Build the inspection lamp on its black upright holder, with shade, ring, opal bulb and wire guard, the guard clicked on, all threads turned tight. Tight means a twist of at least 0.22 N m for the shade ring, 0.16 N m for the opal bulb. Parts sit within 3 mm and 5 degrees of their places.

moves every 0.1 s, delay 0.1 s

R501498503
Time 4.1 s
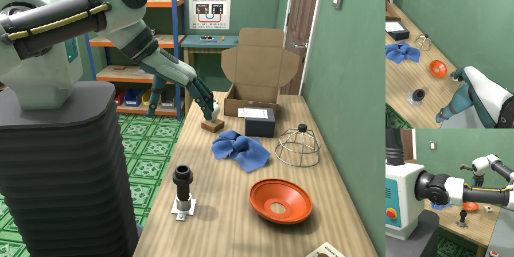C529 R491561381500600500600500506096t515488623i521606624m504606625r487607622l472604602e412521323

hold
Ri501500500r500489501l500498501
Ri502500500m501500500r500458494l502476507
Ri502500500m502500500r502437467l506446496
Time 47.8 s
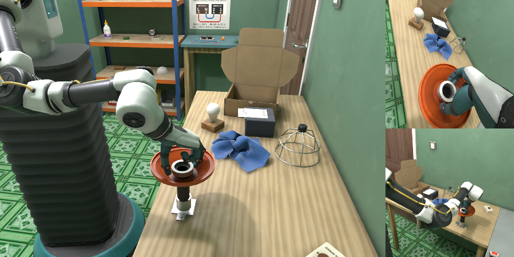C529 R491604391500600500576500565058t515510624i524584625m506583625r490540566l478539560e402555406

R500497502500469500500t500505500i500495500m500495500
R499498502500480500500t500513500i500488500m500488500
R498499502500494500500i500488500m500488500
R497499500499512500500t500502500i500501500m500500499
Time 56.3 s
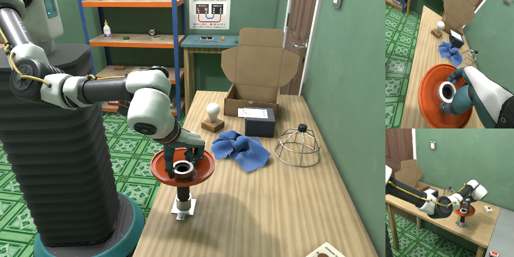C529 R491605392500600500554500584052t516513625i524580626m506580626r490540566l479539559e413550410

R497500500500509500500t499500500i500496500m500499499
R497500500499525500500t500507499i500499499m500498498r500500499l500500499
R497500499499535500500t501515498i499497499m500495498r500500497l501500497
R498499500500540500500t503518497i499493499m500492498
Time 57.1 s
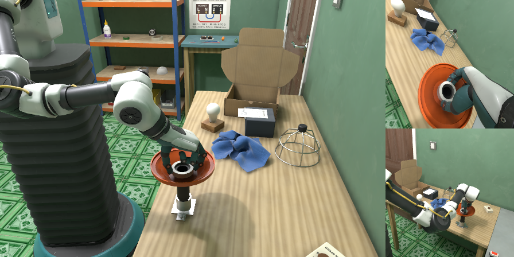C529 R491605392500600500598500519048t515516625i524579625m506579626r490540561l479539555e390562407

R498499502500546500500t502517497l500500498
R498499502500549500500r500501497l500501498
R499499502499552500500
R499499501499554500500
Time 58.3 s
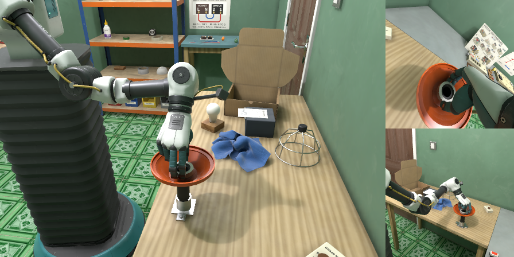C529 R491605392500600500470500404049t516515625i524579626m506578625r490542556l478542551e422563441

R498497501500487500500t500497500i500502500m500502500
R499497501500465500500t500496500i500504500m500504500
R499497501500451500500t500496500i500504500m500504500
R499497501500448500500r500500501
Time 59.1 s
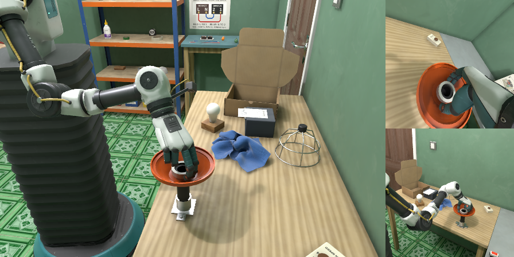C529 R491605392499600499568500427059t515509625i524584625m507583626r490540561l478540555e395573423

R499498501501447500500r500500502
R499497501501451499500r500500502
R500497501501454499500r500500502l500500502
R500498500501456500500r500500502
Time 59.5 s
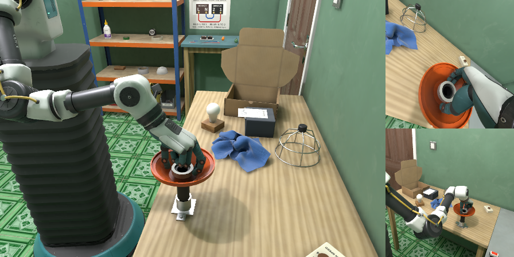C529 R491605392500600499600500493059t515510625i524584625m507584626r490540564l479538557e389564408

R500498500501457500500
R500498500501457500500l500501501
R500497500501457500500
R500497501501459500500
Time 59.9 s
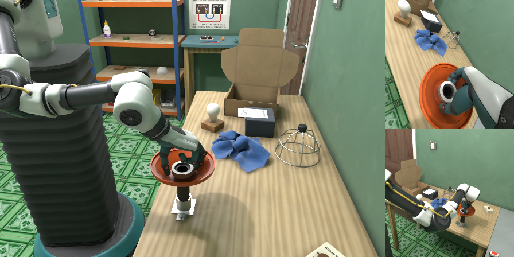C529 R491605392500600499585501553059t515510625i524584625m507584626r490540566l479539559e400556406

R500497502500465500500
R499498503500474500500t500509500i500490500m500490500
R498498502500487500500t500512500i500488500m500488500
R498499501499501500500t500511500i500488500m500489500
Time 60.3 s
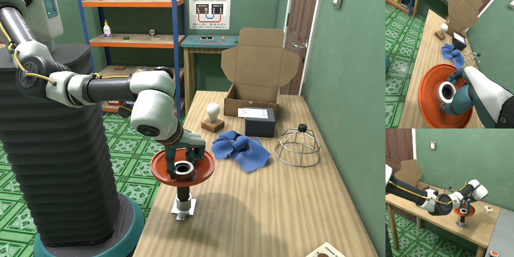C529 R491605392500600500554500584051t515513625i524579626m507579626r490540566l479539559e414550411

R498499500499519500500t500505500i499501500m500499499
R497499499499531500500t501513498i499499499m499497498r500500497l500500498
R497499499500537500500t502519497i498495499m499493497l501500497
R499499501500540499500t502516497r500500497
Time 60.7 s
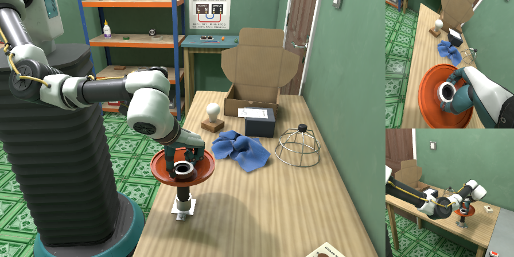C529 R491605392499600499575501566049t515515625i524579626m506580626r490540564l479539558e400556406

R499499502500543499500t501516497i499488498m500487497r500500497l501501497
R499499502500544499500r500500497
R499499501500544499500r500500497l500500498
R499498501500545500500t501517497i499490499r500500497l500500498
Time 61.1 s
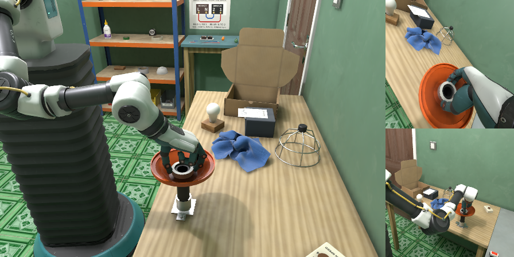C529 R491605392500600500600500503048t515515624i525578625m507579625r490540560l479540555e389563408

R499498501499548500500
R499498501499550500500r500501498l500501498
R498499501499552500500
R498499500499554500500
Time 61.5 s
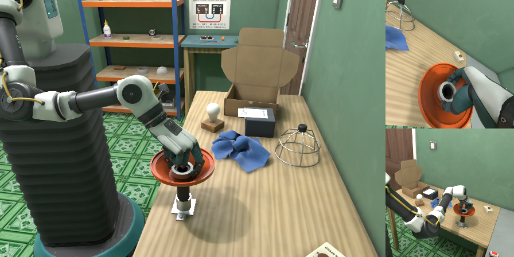C529 R491605392500600501578500437048t515515624i525578625m507579625r491541558l479540552e394572422

R498499500499554500500r499501499l500501499
R498499501500555500500
R498498501500554501500
R498498501499551501500m499490498r500501499
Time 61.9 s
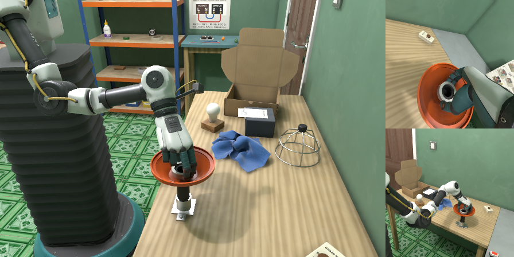C529 R491606392501600501510501401048t516515624i525578625m507578625r490541557l478541551e411570437

R498498501499541501500
R498498501500528500500
R497498501500514500500
hold
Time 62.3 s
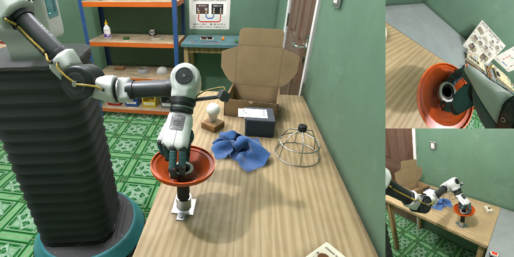C529 R491606392500600500468500405048t516515624i525577626m506578626r490542556l478541551e422563441

hold
R498497501500500500500t499517498i498492499m500491498r500501499
R498497501500497500500t499508499i499496499m500496499
R498497501500479500500t500499500i500501500m500501500r500499500
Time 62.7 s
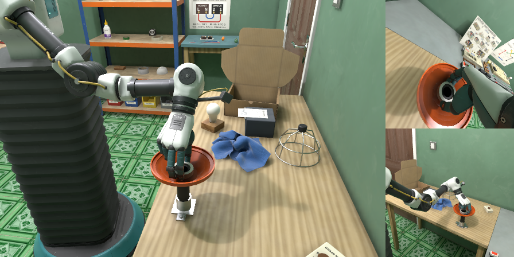C529 R491606392500600500468500405049t517514624i524578625m507578626r490543556l478541551e422563441

R498497501500460500500t500497500i500503500m500503500r500499500
R498497501500449500500t499496500i500504500m500504500
R499497501500445500500t499496500i500504500m500504500
R500498501500444499500t500498500
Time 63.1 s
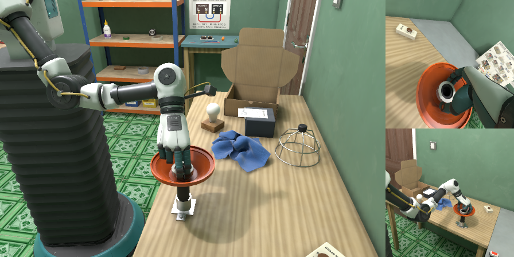C529 R491605392499600500540500408058t516510625i525583625m507583626r490542556l478541551e406572434

R500498501500444499500t500499500r500500501l500500501
R500497501500444499500t499500500r500498503l500500503
R500497502501444499500i499500500r500499505l500499503
R500497503501447499500t499501500l501498505
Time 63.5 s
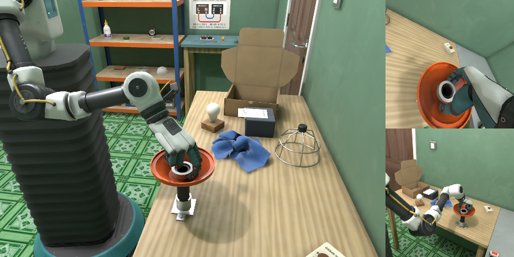C529 R491606391499600500589501455059t516509624i524583626m507584626r490540559l478541554e391570417

R500496502500450499500r500500502l501498504
R500496502500453499500r500500502l500500503
R501496502501455499500r500500502l500500502
R501497502501456499500r500500502
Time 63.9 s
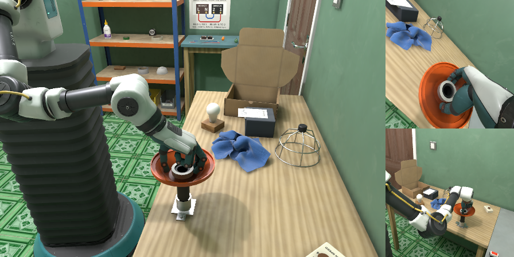C529 R491606392499600499596501529059t516510624i524584626m506584626r490540563l478540558e391561406

R500497501501456500500r500500502
R500497501500457500500r500500502l501500501
R500496502500460499500r500500502
R500497502500466499500t499501500i500499500m500498500r500500502
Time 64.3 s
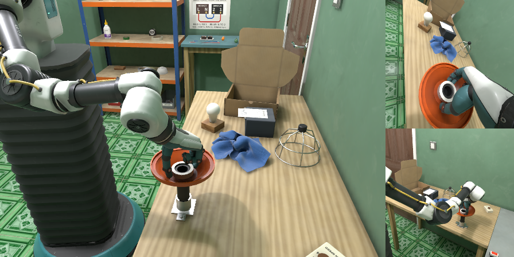C529 R491605392500600499564500577059t515510624i524584626m506584626r490540565l479539559e406554408

R499498502500478500500t499512500i500488500m500488500
R499499502500490500500t500512500m500488500
R498499501500507500500t500500499i500496500m500496500
R497499500500523500500t500507499i499500499m500499498r500500499l500500499
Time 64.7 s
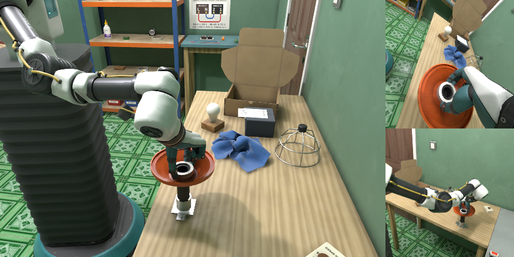C529 R492605392500600500556500583050t515512625i524577626m507577626r490540566l479539559e412551410

R497499499499533500500t501515498i499498499m500497498r500500497l500500497
R497499500500538500500t502518498i499494499m499493498
R499498502500541499500t502515498i499492499r500500497
R499498502500543499500t502516498i499489499m500488498r500500497l501500498
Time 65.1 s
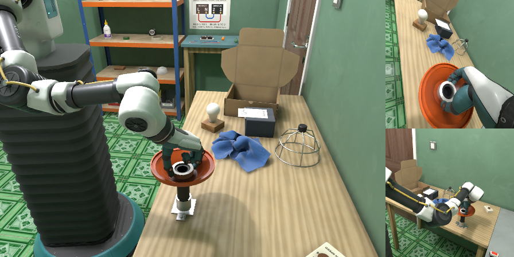C529 R491606392499600500590501544049t515516624i524580625m506580625r490540563l479540557e395558406

R499498502500544499500r500500497l501501498
R499499502500543499500r500500497l500501498
R499499502500545500500r500500497l500500498
R499499502500548500500
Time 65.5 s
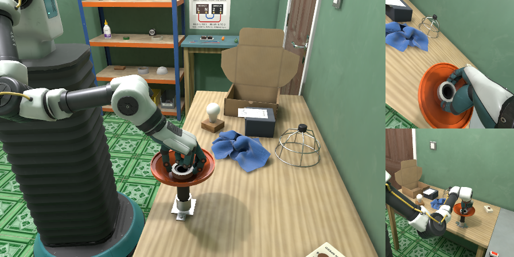C529 R491606392500600501596500474049t515515624i524579625m507579626r491540559l479540554e389566411

R499499501499551500500t502517497r500501498l500501498
R499499501499554500500
R499499501499555500500
R499499501499554500500i499491499m499490498r499501499l500501499
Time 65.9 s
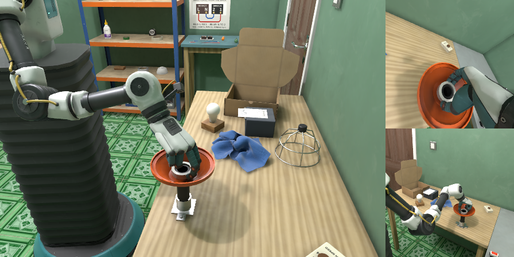C529 R491606392500600501559500420049t516515624i524578625m507578626r491541558l479541552e398573428

R499499501499554501500
R499499501500554501500
R499498501500549500500m500491498r500501499l500500499
R498498501499537500500
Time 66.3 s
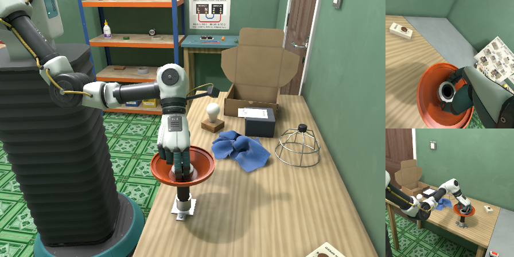C529 R491606392500600500482500402049t516514624i524578625m506578626r490542556l478542551e417567440

R498498501499524500500t500509499i500496499m500496499
R498497501500511500500t501500500i500501500m499500500r500499501l500500501
R499497501500491500500t500498500i500502500m500502500
R499497501500469500500t500496500i500504500m500504500
